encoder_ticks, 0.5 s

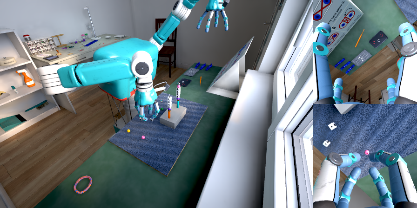R joints 111 85 -82 102 -69 95 -62, 474 -359 130, 0 1 -100, 21 -98 -1, 25, tips 0 -19 123, 19 0 123, 0 19 123, -19 0 123. L joints 149 35 -117 35 -37 115 -62, 521 162 368, 0 0 -100, 0 -100 0, 126, tips 0 73 123, 73 0 123, 0 -73 123, -73 0 123. Torso joints 202. Base. Camera 767 -691 514, -48 64 -60, 82 57 -5
3312,3020,1113,3203,1265,3134,1345,25,0,-19,123,19,0,123,0,19,123,-19,0,123,3747,2447,720,2445,1623,3362,1342,126,0,73,123,73,0,123,0,-73,123,-73,0,123,202,0,0,2048

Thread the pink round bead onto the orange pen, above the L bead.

3217,3077,1094,3260,1215,3042,1281,25,0,-19,123,19,0,123,0,19,124,-18,0,123,3747,2448,719,2446,1623,3362,1342,126,0,73,123,73,0,123,0,-73,123,-73,0,123,202,0,0,2048
